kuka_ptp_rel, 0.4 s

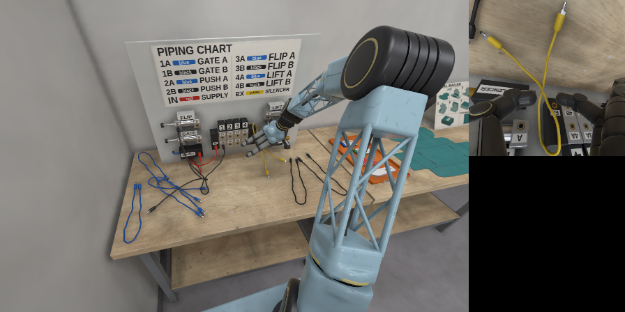R joints 40 30 23 104 15 30 -135, 771 -202 127, 42 17 -89, -20 97 9, 30, tips 0 -28 157, 30 118 162, 0 25 159, -30 119 162. Torso joints 468. Base. Head -16 40. Camera 22 179 749, 74 -21 -64, -28 -96 0

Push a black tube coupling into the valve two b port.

PTP_REL {A1 -1.41, A2 5.16, A3 -0.21, A4 -3.49, A5 0.14, A6 -1.15, A7 -2.01}
GRIP(34.2)
SET_index({index_x 0.0, index_y -1.1, index_z 1.2})
SET_ring({ring_x 0.0, ring_y 0.0, ring_z 0.4})
